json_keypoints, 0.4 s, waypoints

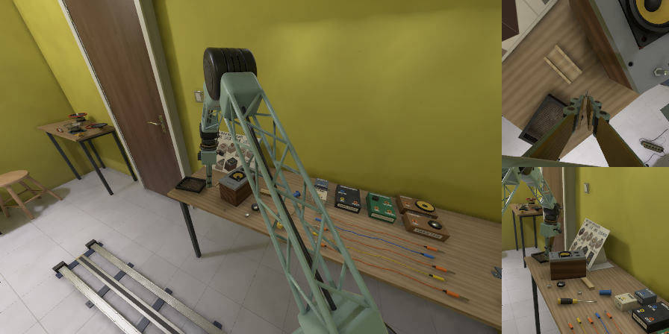R 923 82 73, -2 12 -99, -98 17 4, 7. Base. Head -24 32. Camera 62 174 722, 77 -34 -54, -40 -92 0
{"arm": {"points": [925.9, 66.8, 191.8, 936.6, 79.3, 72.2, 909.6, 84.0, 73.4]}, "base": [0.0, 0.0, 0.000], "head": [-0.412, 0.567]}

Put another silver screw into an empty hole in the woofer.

{"arm": {"points": [921.3, -17.2, 245.4, 925.6, 53.3, 147.8, 905.9, 55.3, 150.4]}, "base": [-0.2, 0.1, 0.000]}
